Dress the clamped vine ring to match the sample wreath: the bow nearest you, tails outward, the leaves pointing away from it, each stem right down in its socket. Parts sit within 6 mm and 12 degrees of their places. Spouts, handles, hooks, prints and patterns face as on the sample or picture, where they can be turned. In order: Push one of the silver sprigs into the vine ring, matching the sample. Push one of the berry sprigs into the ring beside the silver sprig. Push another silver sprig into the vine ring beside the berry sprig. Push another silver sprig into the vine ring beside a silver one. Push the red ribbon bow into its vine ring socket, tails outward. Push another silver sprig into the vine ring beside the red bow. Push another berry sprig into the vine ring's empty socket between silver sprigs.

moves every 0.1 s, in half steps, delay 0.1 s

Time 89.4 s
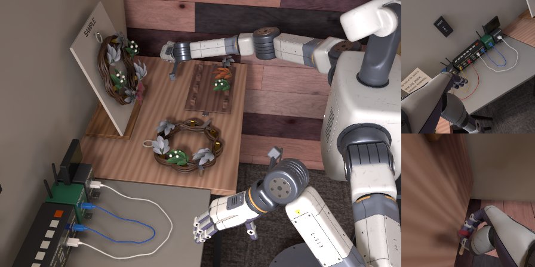C541 R475775683528571565410495544010t515532624i523557625m506556625r490540560l479540555e560720624 L516713414500600500599500488096t515512623i521394624m504394625r487393622l472396602e590713366

R511464386484496549500r500501497l500501498e580486553
R513466370482496555500e576496542
R522470362481498559500e572502534
R534472361480498561500r500501499l500501499
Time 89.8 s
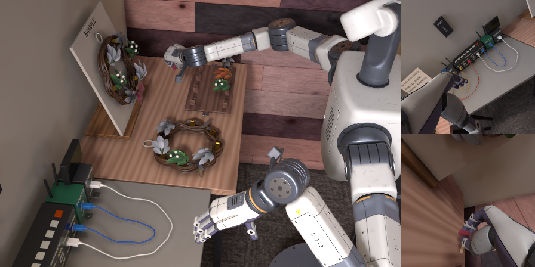C541 R476769661503581559415471543009t515533624i523556625m506556625r490541557l478541552e575717634 L516713414500600500599500488096t515512623i521394624m504394625r487393622l472396602e590713366

R550474363477498561500
R560474369476496560500
R572478373476496560500t500509498r500501499l500500499
R578480378476498560500
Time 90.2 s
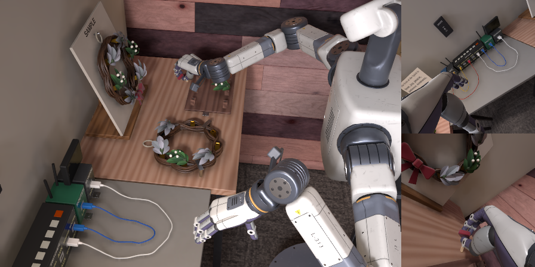C541 R484764636470583547430447548008t515533623i523556625m506556625r490542557l478542551e588718639 L516713414500600500599500488096t515512623i521394624m504394625r487393622l472396602e590713366

R586486382474498559500e541508507
R588490386474496559500
R589502387474496559500
R588518391474496556500
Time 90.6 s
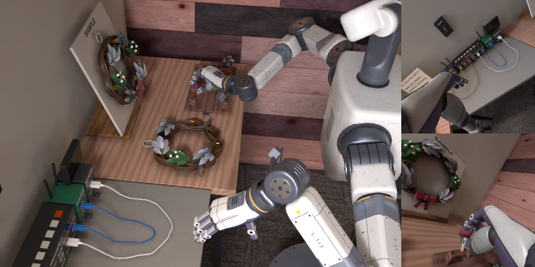C541 R499761614439572534452433556008t515533624i523556625m506556625r490542556l478542551e596719641 L516713414500600500599500488096t515512623i521394624m504394625r487393622l472396602e590713366

R573542407477496548500
R555560431482496539500
R531568461489496524500
R514558483
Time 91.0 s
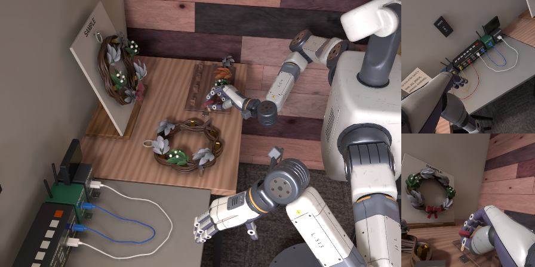C541 R511767598419554523471429565007t515533624i523556625m506556625r490542556l478542551e598731637 L516713414500600500599500488096t515512623i521394624m504394625r487393622l472396602e590713366

R504536495
Rt501510498m500495498r499501500
hold
R498506503
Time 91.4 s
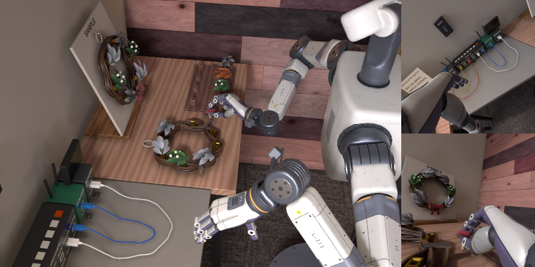C541 R512773596418552522472429565007t515534624i523556625m506556625r490543556l478542551e598736635 L516713413500600500599500488096t515512623i521394624m504394625r487393622l472396602e590713366

hold
Rt500505498i500497499m500497499
R498506503t499500500i500499500m499500500
R498508503t500498500i500502500m500502500
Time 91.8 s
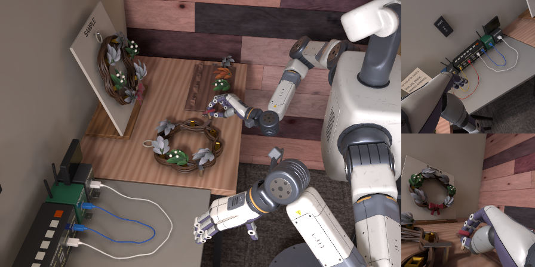C541 R512773596418553522472430565007t515534624i523556625m506556625r489543556l478542551e598736635 L516713413500600500599500488096t515512623i521394624m504394625r487393622l472396602e590713366

Rt500496500i500505500m500505500
Rt500490500i500512500m500513500r500499502l500499501
Rt500485500i500518500m500521500r500498505l501498505
R500500500t500490500i500513500r500499504l501499504
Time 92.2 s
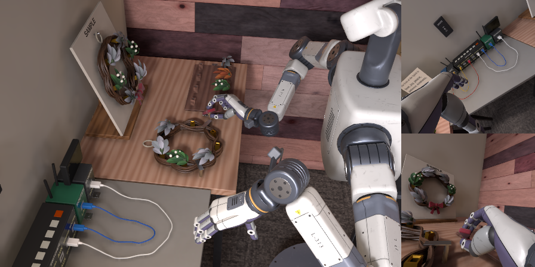C541 R512774596418553522472430565023t515527624i524564625m506564625r490542557l478541551e598736634 L516713414500600500599500488096t515512623i521394624m504394625r487393622l472396602e590713366

R503496500m500507500r501497504l501498504
R510492497m500499500r501498504l501499504
R518488496e501490506
R528482494r500500502l500501503
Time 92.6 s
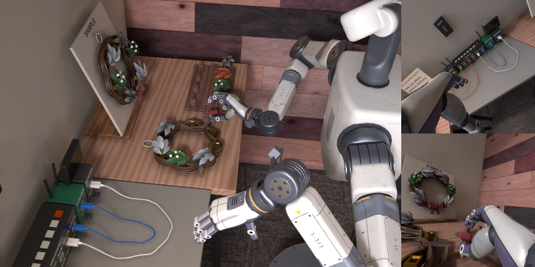C541 R513773596418553522472430565041t515519624i524574625m506575625r490539563l479539557e599736635 L516713414500600500599500488096t515512623i521394624m504394625r487393622l472396602e590713366

R535478492r500500502l500500501
R530480491l500500501
R519488495r500501501
hold
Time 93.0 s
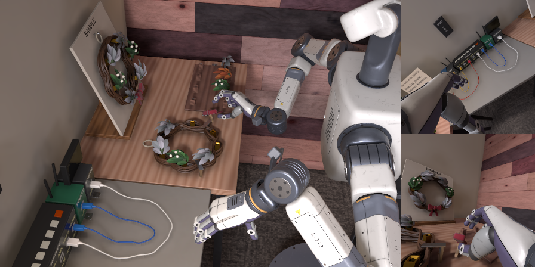C541 R519769594418553522472430565040t515519624i524574625m506575625r491539565l479539559e600733636 L516713414500600500599500488096t515512623i521394624m504394625r487393622l472396602e590713366

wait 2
Rr500500501
hold
R496496502501496493500
R490490510505486478500
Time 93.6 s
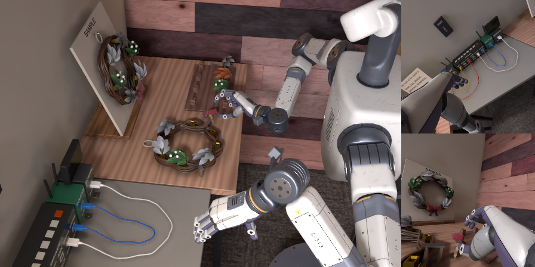C541 R519769595418553522472430565040t515519624i524574625m506575625r491540566l479539559e601733636 L516713414500600500599500488096t515512623i521394624m504394625r487393622l472396602e590713366

R483482515506478467500
R482478516507470459500
R483478515505466458500
R485480516504462457500
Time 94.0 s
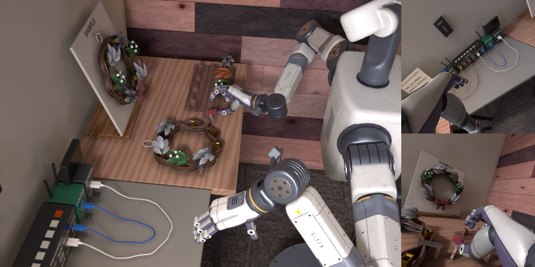C541 R516767597429569513448436557040t515519624i524574625m506575625r491540566l479539559e604723641 L516713414500600500599500488096t515512623i521394624m504394625r487393622l472396602e590713366

R482482516502462458500
R482482516498460460500
R481482518497460462500
R482484519493458464500
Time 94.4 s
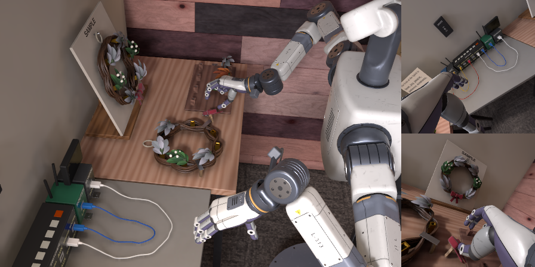C541 R514764599448585498421453540040t515519624i524574625m506575625r491540566l479539559e612706645 L516713414500600500599500488096t515512623i521394624m504394625r487393622l472396602e590713366

R482486516492458468500
R483488515491462473500
R484490513490466477500
R484494513489468479500
